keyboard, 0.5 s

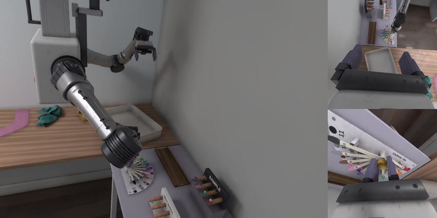R -78 744 843, 0 100 0, -90 0 43, 23. L -60 308 1252, 26 60 -76, -95 4 -30, 94. Base. Camera 1614, 6 45 89, 99 -14 0

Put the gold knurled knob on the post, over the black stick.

R> f7 x23
